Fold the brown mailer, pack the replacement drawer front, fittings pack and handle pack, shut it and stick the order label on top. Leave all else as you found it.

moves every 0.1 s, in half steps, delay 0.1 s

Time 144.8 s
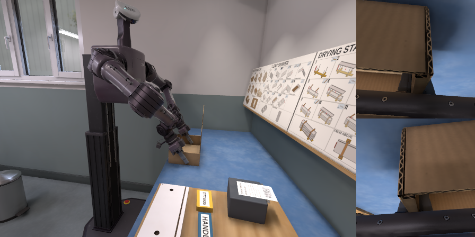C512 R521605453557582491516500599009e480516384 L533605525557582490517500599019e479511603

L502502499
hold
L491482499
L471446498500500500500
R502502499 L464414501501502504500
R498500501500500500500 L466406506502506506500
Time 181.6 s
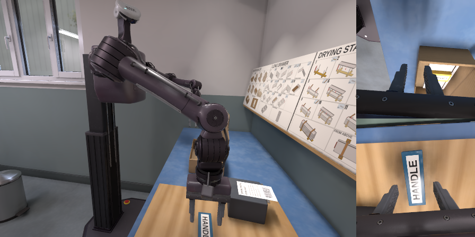C512 R527595348500600500401500513063e464487363 L532574520493591458599500483030e487498602

R500500504
R500498504
hold
hold
hold
R497518497
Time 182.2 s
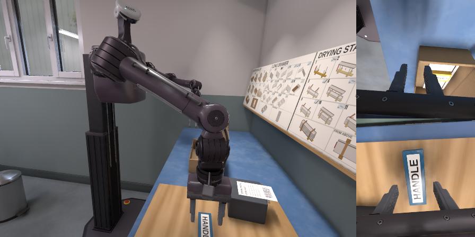C512 R528595348500600500401500513063e464488363 L532574520493591458599500483030e487498602

R497540492
R497546497
R498538501
R498520501
hold
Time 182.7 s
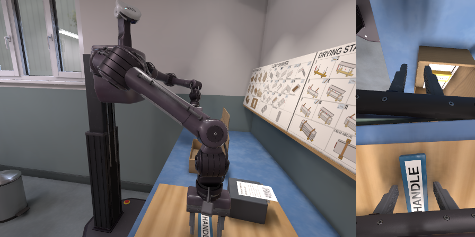C512 R528605347500600500401500513063e467493365 L532574520493591458599500483030e487498602

hold
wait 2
R498498501500500500497
R498498501500500500497
hold
hold
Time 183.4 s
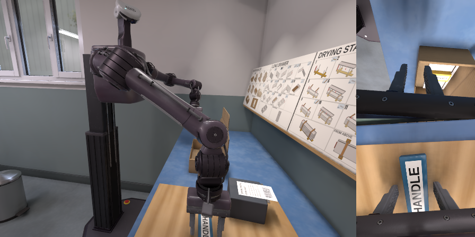C512 R528605347500600500401500513063e467493365 L532574520493591458599500483030e487498602

hold
R497498503500500500497
hold
R498498501500500500497
hold
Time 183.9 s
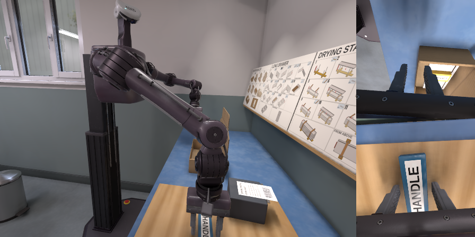C512 R528605347500600500401500513054e467493365 L532574520493591458599500483030e487498602

R498498501500500500497
hold
R496498501500500500497
hold
R498498501499500498497
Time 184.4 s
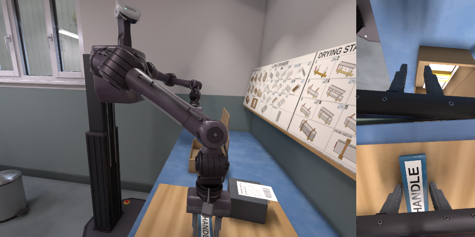C512 R528605347500600501401500513048e467493365 L532574520493591458599500483030e487498602

hold
R499498503500500500497
hold
R498498501498500501497
hold
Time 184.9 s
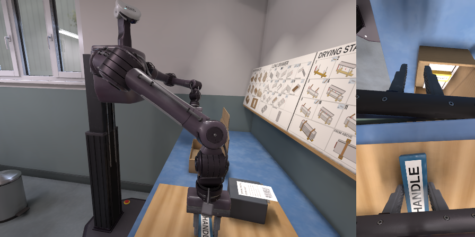C512 R528605347500600500401500513040e467493365 L532574520493591458599500483030e487498602

R498498501500500500497
hold
R496498501500500500497
R496498501500500500497
R498498501500500500497
R499498503500500500497
R497498503500500500497
R496498501500500500497
R496470501500500500497
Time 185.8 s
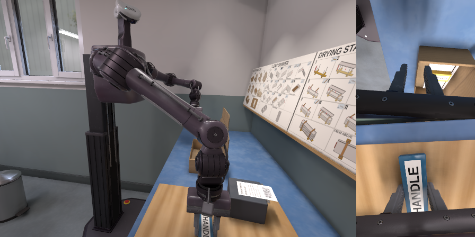C512 R528605347500600500401500513040e468493365 L532574520493591458599500483030e487498602

R491422503500500500497
R488392515501502497497
R484392532500506500497
R490420559501524502497e479468491
R508462591500548500497e505486502
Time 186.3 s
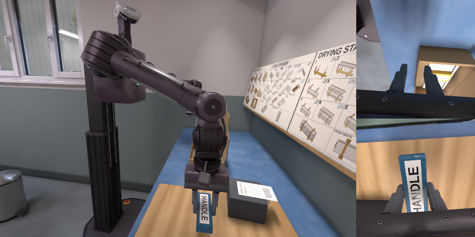C512 R526586350501600500401501515040e458484360 L532574519493591458599500483030e487498602

R521490609501560502497e530504512
R529496617501558502497e546506521
R530496617500552500497
R530496617502548499497
R529498617502548499497
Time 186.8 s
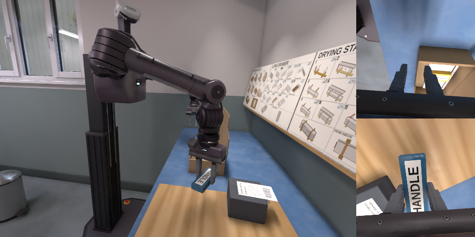C512 R532581379500600499420501560040e464483363 L533574520493591458599500483030e487498602

R530496615500548500497
R528498616500548500497e566510550 Le507502495
R524500617502548499497e566496557 Le507502495
R522500618502544499497e566496563
R520500616502542499500e562496571 Le505504496
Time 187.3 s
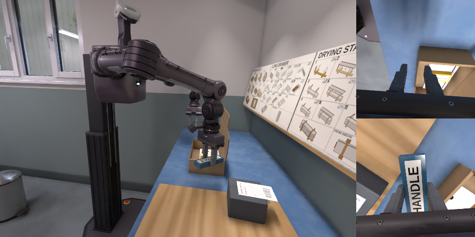C512 R540581411500600500455500589040e481485375 L532574520493591458599500483030e487498602

R517504615502542499500e559502574
R519506615500544500500e554514582
R517516604500548500500e548528583
R513532587502554499500
R508552557501544497500
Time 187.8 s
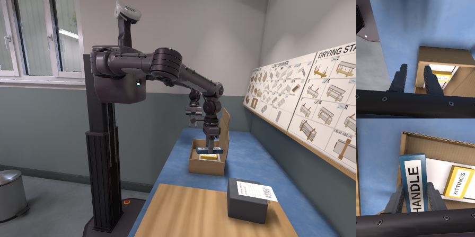C512 R546583442500600500495500600040e496488395 L532574520493591458599500483030e487499602

R501578521499522498500
R498582501
R498564494502500499500
R497536497502500499516
R497512499
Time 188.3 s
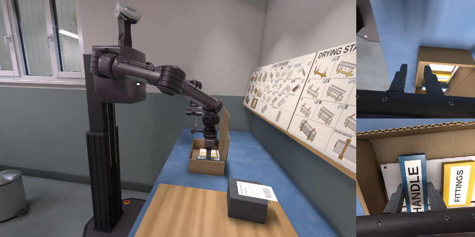C512 R547602450500600500516500599040e498500405 L532574520493591458599500483030e487499602

hold
hold
hold
hold
hold
